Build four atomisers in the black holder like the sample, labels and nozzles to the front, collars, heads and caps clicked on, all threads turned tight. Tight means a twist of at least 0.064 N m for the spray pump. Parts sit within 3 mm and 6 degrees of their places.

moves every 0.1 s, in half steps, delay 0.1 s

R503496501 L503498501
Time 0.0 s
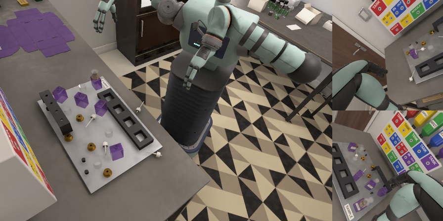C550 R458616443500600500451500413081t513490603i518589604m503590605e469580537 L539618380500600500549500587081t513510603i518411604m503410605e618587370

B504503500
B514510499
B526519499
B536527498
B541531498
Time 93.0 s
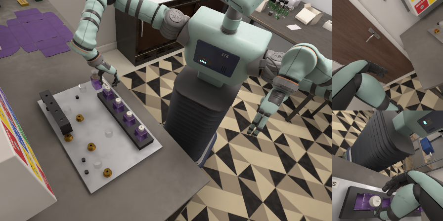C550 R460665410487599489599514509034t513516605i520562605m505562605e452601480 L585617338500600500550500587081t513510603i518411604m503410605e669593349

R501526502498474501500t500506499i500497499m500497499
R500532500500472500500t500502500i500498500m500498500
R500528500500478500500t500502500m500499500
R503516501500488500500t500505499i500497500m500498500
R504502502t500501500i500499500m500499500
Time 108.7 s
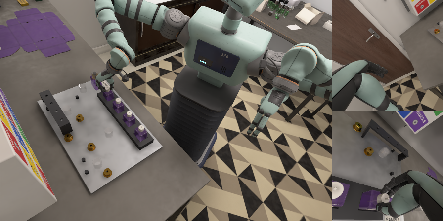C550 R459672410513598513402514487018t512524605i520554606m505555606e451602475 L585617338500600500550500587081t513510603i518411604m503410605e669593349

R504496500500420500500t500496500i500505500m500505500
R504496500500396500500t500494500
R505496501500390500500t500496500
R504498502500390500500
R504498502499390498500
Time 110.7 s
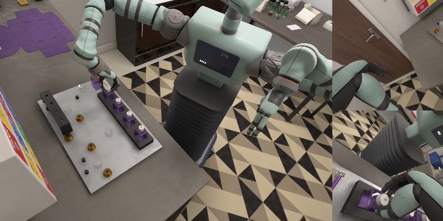C550 R460672410490598486595514529028t512519605i520559606m505560606e451604476 L585617338500600500550500587081t513510603i518411604m503410605e669593349

Rt500507500i500493500m500494500
Rt500507500
R501496502t500506500i500493500m500494500
Rt500501499i500496499m500494499
Rt501503499m500498499
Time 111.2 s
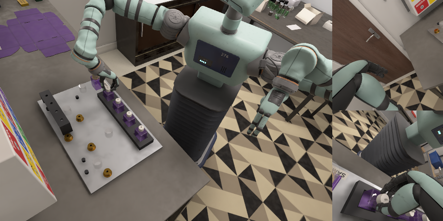C550 R460672410490598486595514529017t512524605i521553606m505554606e451604476 L585617338500600500550500587081t513510603i518411604m503410605e669593349

Rt501509498i499495499m500498499
Rt502515496i499494498m500496498
Rt502517495i498492498m500494498
R503496501500532500500i498491497m500494497
R504496500500578500500m500493497
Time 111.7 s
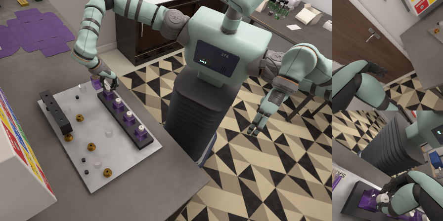C550 R460672410489598486596514526014t512526605i521552606m505553605e451604477 L585617338500600500550500587081t513510603i518411604m503410605e669593349

R503496498498604501500
R502498499498610501500
R502498499500610500500
R501496497500610500500
R501496497498610501500
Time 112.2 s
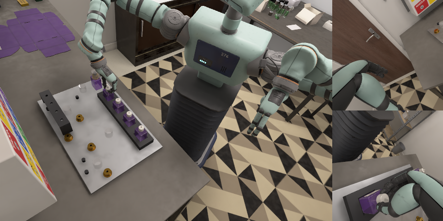C550 R460672410482598502575515436014t512526605i521552606m506552605e456599491 L585617338500600500550500587081t513510603i518411604m503410605e669593349

R500496500498610501500
R500496500497608499500
R499496498497606499500
R499496498500606500500
R497496499500608500500
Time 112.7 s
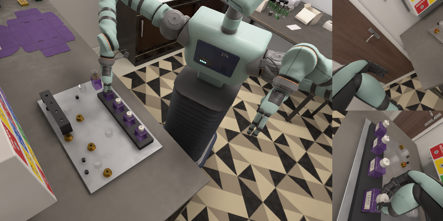C550 R460672410492598516485515402014t512526605i521552606m506552605e457598493 L585617338500600500550500587081t513510603i518411604m503410605e668593349

R497496499499610503500e478516448
R498496501499610503500
R498496504501610502500
R498496504502610499500e483512421
R499496503501582502500
